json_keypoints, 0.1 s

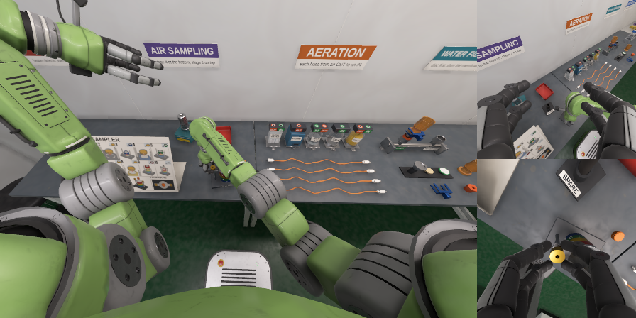R 510 141 138, 0 0 -100, 64 -77 0, 13, tips 18 -15 147, 18 14 147, -18 14 147, -18 -14 147. L 517 250 595, 62 -54 -57, -66 -75 0, 85, tips 18 50 147, 18 -50 147, -18 -50 147, -18 50 147. Base. Camera 106 4 789, 57 2 -82, 3 -100 0
{"right": {"points": [509.9, 140.3, 258.4, 499.1, 153.3, 138.5, 520.3, 128.1, 138.4], "thumb": [18.2, -14.8, 146.7], "index": [18.4, 14.2, 146.5], "middle": [-18.4, 14.3, 146.6], "ring": [-18.4, -14.5, 146.8]}, "left": {"points": [443.0, 315.5, 663.3, 482.5, 211.1, 594.8, 551.5, 289.8, 594.6], "thumb": [18.4, 50.2, 146.7], "index": [18.4, -50.4, 146.7], "middle": [-18.4, -50.5, 146.8], "ring": [-18.4, 50.3, 146.9]}, "base": [0.0, 0.0, 0.000]}

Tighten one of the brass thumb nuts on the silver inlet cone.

{"right": {"points": [510.4, 140.7, 258.6, 494.4, 146.7, 138.7, 525.3, 134.9, 138.5], "thumb": [18.0, -14.9, 146.3], "index": [18.4, 14.2, 146.3], "middle": [-18.4, 14.8, 146.2], "ring": [-18.4, -15.0, 146.9]}, "left": {"points": [443.0, 315.7, 663.2, 482.4, 211.3, 594.6, 551.6, 290.2, 594.5], "thumb": [18.4, 50.3, 146.7], "index": [18.4, -50.6, 146.3], "middle": [-18.4, -50.7, 146.8], "ring": [-18.4, 51.1, 146.8]}, "base": [0.0, 0.1, 0.000]}
